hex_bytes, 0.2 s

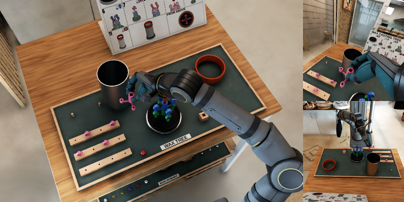R -60 759 429, -48 86 -17, -35 -1 94, 12, tips 13 26 105, 20 50 105, 6 50 105. Base. Camera 968, 0 88 47, 100 1 0

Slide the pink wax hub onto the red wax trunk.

68979967588D7EB71FFFF800800800800800800800800800800800800
